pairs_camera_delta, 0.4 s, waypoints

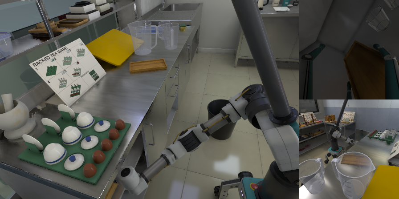R -350 396 961, -88 14 46, 37 80 48, 175, tips 0 -97 199, 84 49 199, -84 49 199. Base. Camera 1475, -9 -80 -59

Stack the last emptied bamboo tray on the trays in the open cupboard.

position x=+0 y=+0 z=+2 thumb thumb_x=+0 thumb_y=+0 thumb_z=+0 index index_x=+0 index_y=+0 index_z=+0 middle middle_x=+1 middle_y=+0 middle_z=+1
